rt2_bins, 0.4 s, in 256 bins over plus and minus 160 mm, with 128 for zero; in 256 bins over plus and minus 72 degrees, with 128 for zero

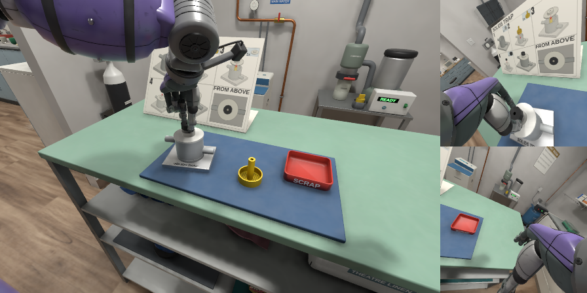R 388 -161 217, 0 0 -100, 91 -42 0, 96, tips 15 -12 123, 21 106 124, 4 106 125, -13 107 122. L 556 259 116, 0 0 -100, -60 -80 0, 14, tips 14 -26 124, 15 -66 125, 6 -43 63, -10 -42 56. Head 22 34. Camera 204 33 325, 77 31 -56, 38 -93 0

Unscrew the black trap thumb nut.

0 128 128 128 128 128 128 0 128 128 128 128 128 128 128 128 128 128 128 128 128 128 128 128 128 101 210 127 136 129 127 119 130 128 128 129 128 128 128 128 128
